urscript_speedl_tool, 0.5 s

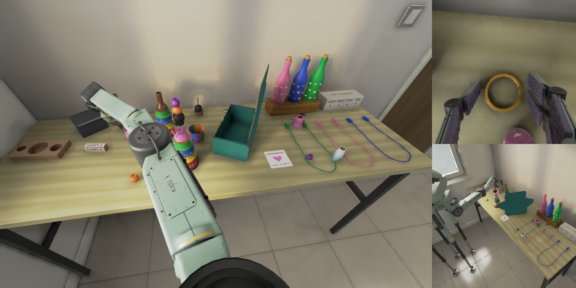R -412 522 673, 0 88 48, 98 -9 17, 68. Base. Camera 547, 0 69 72, 100 0 0

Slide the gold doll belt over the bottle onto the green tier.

speedl(in_tool([0.000, 0.000, 0.000, 0.00, 0.00, 0.00]), a=5)
rq_move(160)
set_base([0.000, 0.000, 0.000])
